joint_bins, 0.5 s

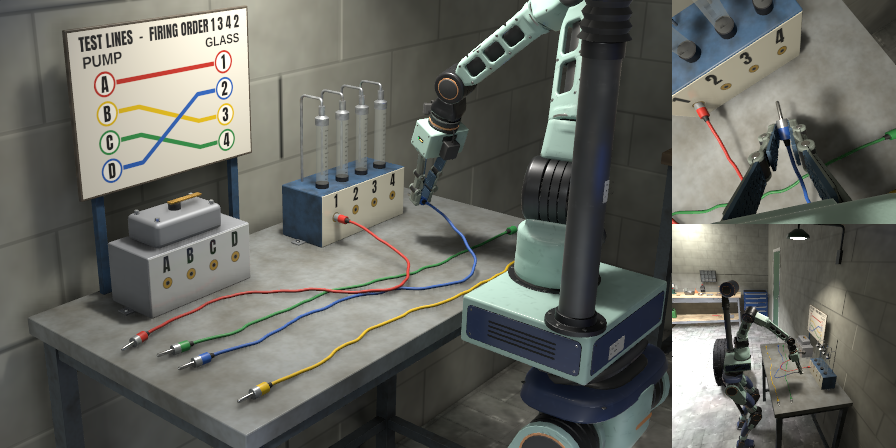R joints 76 32 55 116 -48 30 27, 489 -255 974, 35 -12 -93, -31 -95 1, 17. Torso joints 371. Base. Camera -641 1307 1627, 62 -70 -35, -75 -66 0

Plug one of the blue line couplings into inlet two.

97 162 127 107 112 132 97 0 129 128 128 128
